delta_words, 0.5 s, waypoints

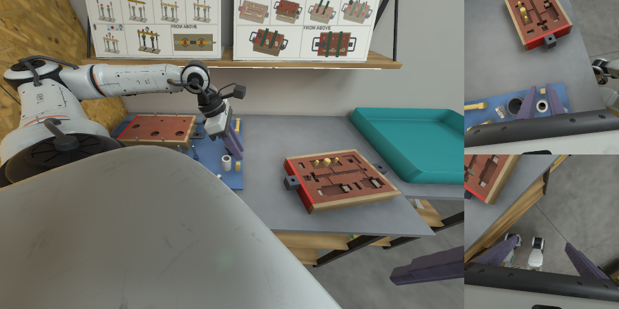R 303 301 -22, 0 100 0, 61 0 -79, 128. L 23 365 366, 41 91 -4, -10 0 -100, 27. Base. Head 52 46. Camera 468, 0 71 70, 100 0 0

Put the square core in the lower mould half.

R right 0 L left 2 down 55 near 1 cw 1 B500500500
